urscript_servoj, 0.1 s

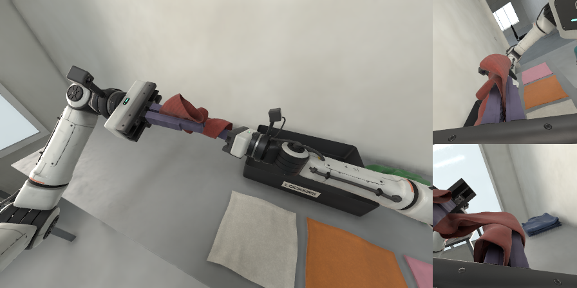R joints 63 38 -78 114 -13 -7 108, 491 99 330, 41 91 5, 82 -35 -45, 5. L joints 38 37 -14 108 126 -78 -67, 394 70 391, -15 -98 -10, -92 17 -36, 4. Torso joints 391. Base. Head 6 43. Camera 152 8 565, 73 7 -68, 10 -100 0
servoj([1.1057, 0.6660, -1.3588, 1.9942, -0.2221, -0.1302, 1.8920]) # right
rq_move(245) # right
servoj([0.6654, 0.6489, -0.2474, 1.8831, 2.1962, -1.3658, -1.1765]) # left
rq_move(246) # left
set_torso([0.391])
set_base([0.000, 0.000, 0.0000])
set_head([0.0989, 0.7500])

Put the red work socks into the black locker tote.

servoj([1.1026, 0.6668, -1.3551, 1.9929, -0.2231, -0.1272, 1.8924]) # right
rq_move(242) # right
servoj([0.6409, 0.6338, -0.2342, 1.8748, 2.1914, -1.3981, -1.2732]) # left
rq_move(255) # left
set_head([0.1007, 0.7491])
